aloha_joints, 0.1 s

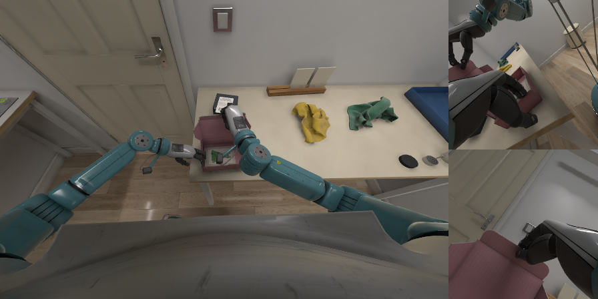R joints 24 23 -60 116 -44 -55 78, 487 -20 219, 71 27 -66, 67 4 74, 0, tips 16 44 124, 22 55 126, 3 55 125. L joints 26 38 -45 96 85 -56 -62, 382 111 58, 2 -22 -97, -8 97 -22, 50, tips 15 -14 124, 21 -79 126, 4 -80 125. Torso joints 387. Base. Camera 108 -3 627, 50 -2 -86, -4 -100 0
[0.448, 0.668, -0.778, 1.677, 1.479, -0.978, -1.087, 0.52, 0.015, -0.014, 0.124, 0.021, -0.079, 0.126, 0.004, -0.080, 0.125, 0.422, 0.406, -1.038, 2.021, -0.765, -0.954, 1.356, 0.00, 0.016, 0.044, 0.124, 0.022, 0.055, 0.126, 0.003, 0.055, 0.125, 0.387, 0.000, 0.000, 0.000]

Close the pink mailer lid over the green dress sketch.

[0.454, 0.661, -0.788, 1.664, 1.465, -0.985, -1.079, 0.52, 0.015, -0.014, 0.124, 0.021, -0.079, 0.126, 0.004, -0.080, 0.126, 0.319, 0.398, -1.052, 1.879, -1.272, -0.833, 1.697, 0.00, 0.020, 0.077, 0.105, 0.019, 0.025, 0.110, 0.005, 0.042, 0.118, 0.387, 0.000, 0.000, 0.000]
